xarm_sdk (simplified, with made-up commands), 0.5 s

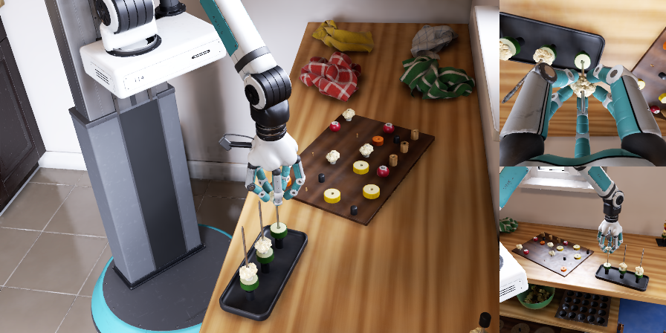R 621 0 984, 0 0 -100, 24 97 0, 30, tips 0 -23 146, 21 -7 146, 14 19 146, -14 18 147, -22 -8 146. Base. Camera 1431 -606 1797, -67 45 -59, 61 79 -8
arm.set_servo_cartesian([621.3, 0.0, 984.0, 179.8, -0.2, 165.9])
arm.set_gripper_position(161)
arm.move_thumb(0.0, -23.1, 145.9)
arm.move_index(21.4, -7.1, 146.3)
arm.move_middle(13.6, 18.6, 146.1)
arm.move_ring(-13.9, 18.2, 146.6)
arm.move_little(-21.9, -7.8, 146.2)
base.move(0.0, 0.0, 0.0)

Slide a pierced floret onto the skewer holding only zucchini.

arm.set_servo_cartesian([620.9, 0.3, 936.7, 179.8, -0.1, 165.9])
arm.set_gripper_position(84)
arm.move_thumb(0.0, -22.1, 144.9)
arm.move_index(19.3, -7.1, 145.3)
arm.move_middle(12.7, 16.7, 145.3)
arm.move_ring(-12.9, 16.2, 145.6)
arm.move_little(-20.0, -6.7, 145.7)
base.move(-0.1, -0.2, 0.0)
